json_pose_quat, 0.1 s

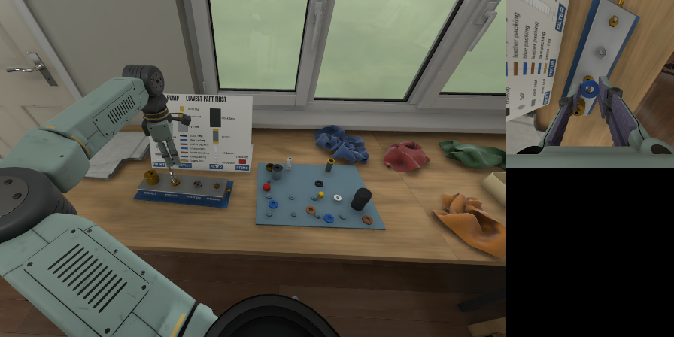R 664 384 893, 0 -1 -100, -88 -47 1, 29. Base. Camera 236 18 1319, 70 16 -69, 22 -98 0
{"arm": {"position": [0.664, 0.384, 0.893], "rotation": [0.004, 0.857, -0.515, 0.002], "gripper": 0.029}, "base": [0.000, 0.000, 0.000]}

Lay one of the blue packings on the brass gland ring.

{"arm": {"position": [0.657, 0.405, 0.881], "rotation": [0.002, 0.858, -0.514, 0.001], "gripper": 0.019}}
